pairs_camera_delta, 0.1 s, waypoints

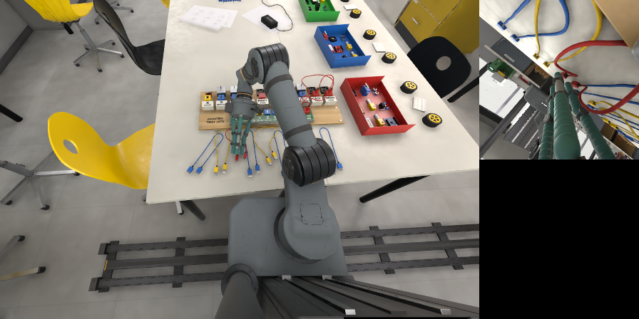R -9 -34 763, -13 99 6, 6 -5 100, 24. Base. Head 0 63. Camera 699, 0 -45 -89

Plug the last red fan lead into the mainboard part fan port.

position x=+0 y=+8 z=+7 rotation rx=+0.1 ry=+0.0 rz=+0.0 | base forward=+0 left=+0 turn_left=+0.0
